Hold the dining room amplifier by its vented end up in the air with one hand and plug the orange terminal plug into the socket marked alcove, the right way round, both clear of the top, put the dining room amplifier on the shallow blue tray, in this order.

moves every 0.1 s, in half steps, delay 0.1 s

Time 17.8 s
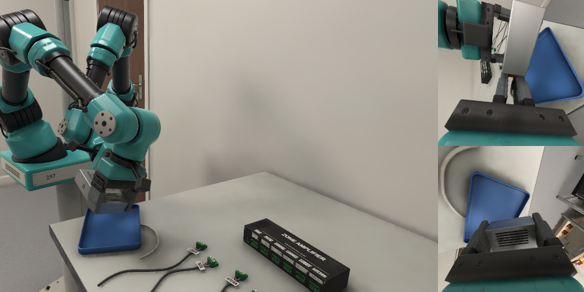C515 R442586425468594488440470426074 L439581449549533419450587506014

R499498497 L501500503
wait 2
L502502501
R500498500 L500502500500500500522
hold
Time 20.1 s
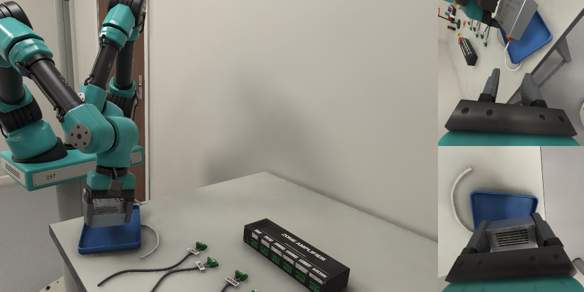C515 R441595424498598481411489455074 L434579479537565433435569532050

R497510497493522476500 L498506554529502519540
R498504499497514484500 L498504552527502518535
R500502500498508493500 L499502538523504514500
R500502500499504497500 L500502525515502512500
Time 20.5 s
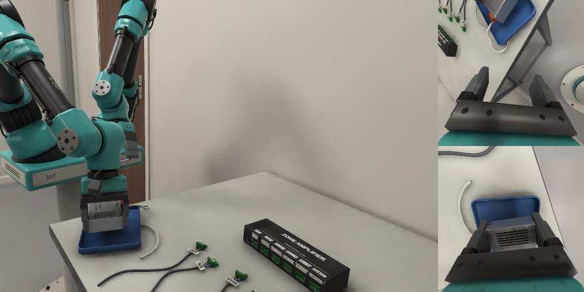C515 R441597424508597476406500467074 L434580490527580447429554545086

L499502510
hold
R499498502500500500500
hold
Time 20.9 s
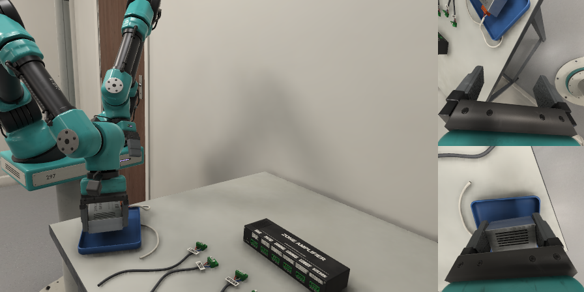C515 R440597424508597476406500467074 L434580491525583449427550547094

R500498500
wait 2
R499502502
R501508503
R501510503
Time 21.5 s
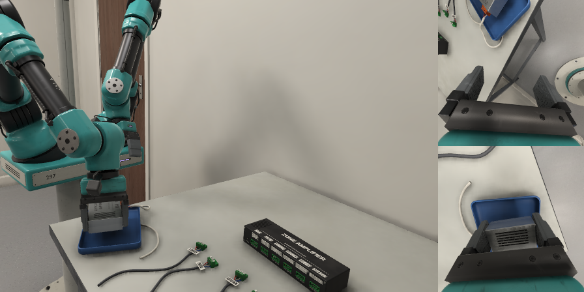C515 R440598424509597476406500467074 L434580491524583449427550547094

R502508501
R500508500501502498500
R500510500
R499510502502500501500
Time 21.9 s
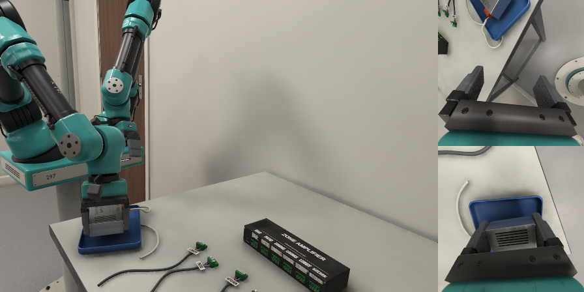C515 R441600424509597476405501468074 L434580491524583449427550547094

R499510502
R500510500
R500510500
R500510500
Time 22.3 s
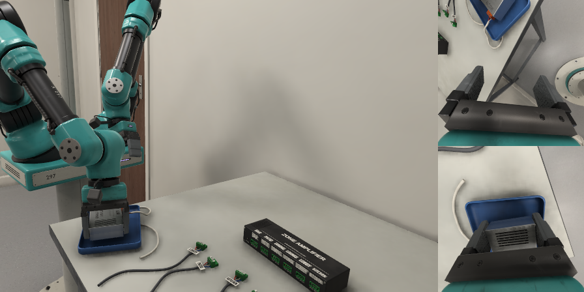C515 R441602424509597476405501468074 L434580491524583449427550547094

R500510500
R500510500
R500498500
hold
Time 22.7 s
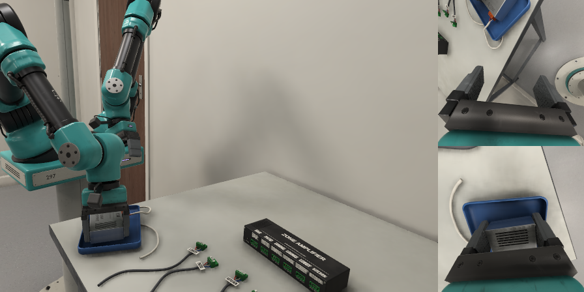C515 R441604424509597478405502467074 L434580491524583449427550547094

hold
hold
hold
hold
R498500499498500499510
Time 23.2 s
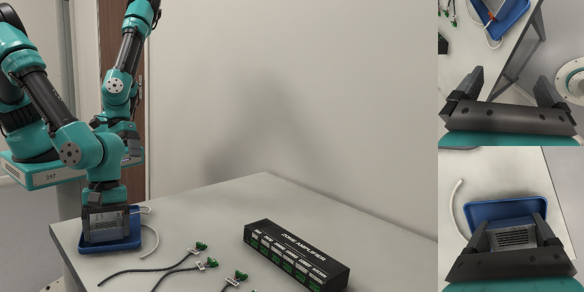C515 R441603424509597477405501468074 L434580491524583449427550547094

R498500499498500499507
hold
hold
R500496500
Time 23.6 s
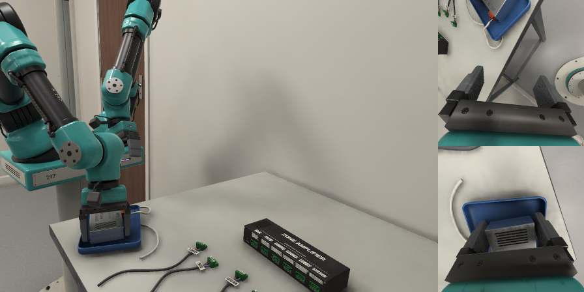C515 R441603424509597476405501467081 L434580491524583449427550547094

R499488502
R497474508
R496456511
R495436515500500500513
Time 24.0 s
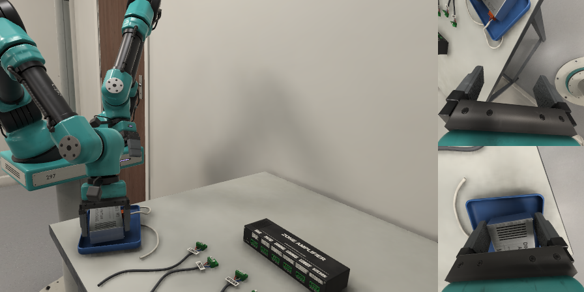C515 R440598426509597476405501468081 L434580491524583449427550547094

R495420520
R495414521
R493416521
R493428519
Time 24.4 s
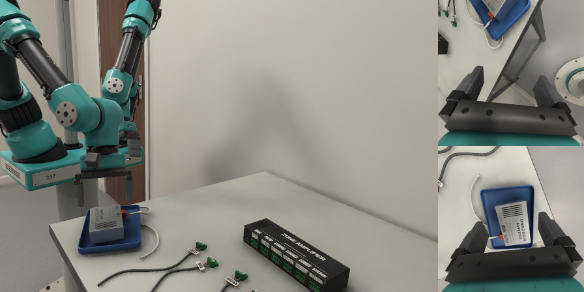C515 R439582429509597476405501468094 L434580491524583449427550547094

R496450511
R498472506
R499488504
R499496502
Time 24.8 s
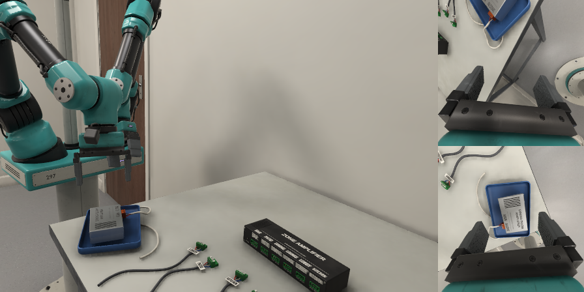C515 R438573432509597476405501467094 L434580491524583449427550547094

hold
hold
hold
hold
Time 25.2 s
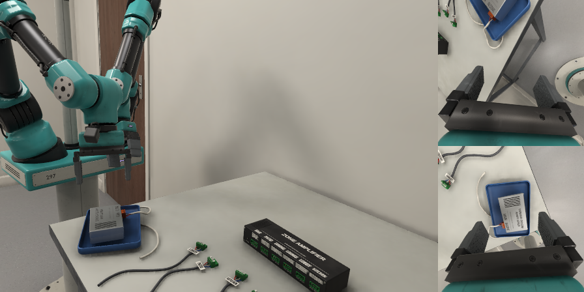C515 R438572432509597476405501467094 L434580491524583449427550547094

hold
hold
hold
hold
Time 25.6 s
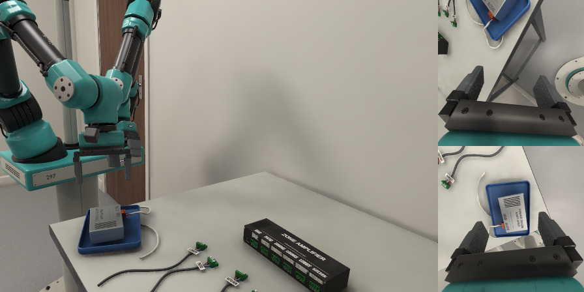C515 R438573432509597476405501468094 L434580491524583449427550547094

done
